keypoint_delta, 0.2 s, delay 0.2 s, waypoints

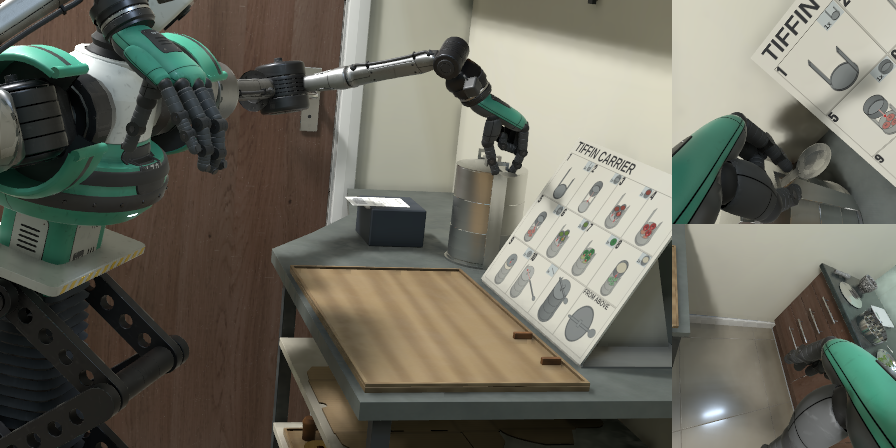R -163 223 1224, -1 100 1, 89 1 -46, 96, tips 15 -12 123, 21 106 124, 4 106 125, -13 107 122, -28 104 102. L 329 340 1968, 6 99 14, -99 7 -9, 6, tips 15 -33 125, 16 -62 126, 7 -45 63, -10 -43 55, -22 -42 51. Base. Camera 535, 2 23 97, 100 -8 0

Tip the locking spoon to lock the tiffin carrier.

R500500500i500500500r500500500 L503483469t500501500i500501500m500501507r500504505l500501504 B500500500
